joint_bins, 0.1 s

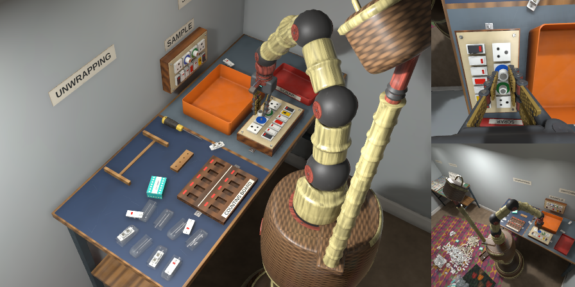R joints 60 11 39 92 0 38 50, 289 -473 117, 1 1 -100, 94 -34 0, 23. Torso joints 254. Base. Camera 138 914 1474, 16 -64 -75, -97 -24 0

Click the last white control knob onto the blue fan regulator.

129 129 129 128 128 126 128 0 128 128 128 128
